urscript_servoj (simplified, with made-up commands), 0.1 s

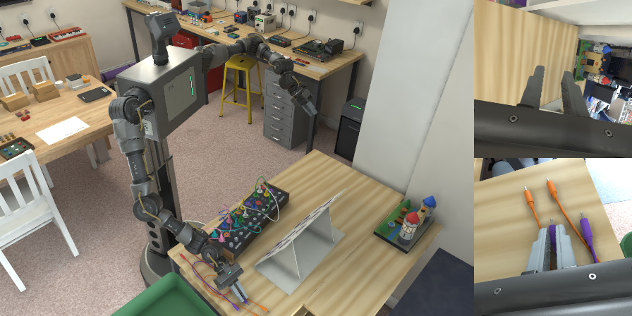R joints 19 23 -32 55 15 -24 -135, 642 -423 817, 78 -27 -57, -33 -94 -1, 10. L joints 69 78 -82 109 -36 -27 -4, 573 500 1126, 71 0 -71, 66 -34 67, 24. Torso joints 924. Base. Camera 1007 -1112 2115, -38 69 -62, 88 47 -2
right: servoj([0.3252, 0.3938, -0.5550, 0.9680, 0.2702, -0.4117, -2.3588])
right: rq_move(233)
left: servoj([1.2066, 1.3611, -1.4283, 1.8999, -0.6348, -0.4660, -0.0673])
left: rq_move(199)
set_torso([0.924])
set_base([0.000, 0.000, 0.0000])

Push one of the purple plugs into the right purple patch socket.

right: servoj([0.3251, 0.3997, -0.5540, 0.9778, 0.2644, -0.4308, -2.3609])
right: rq_move(255)
left: servoj([1.2084, 1.3591, -1.4274, 1.9001, -0.6389, -0.4675, -0.0651])
set_base([0.000, 0.000, -0.0003])
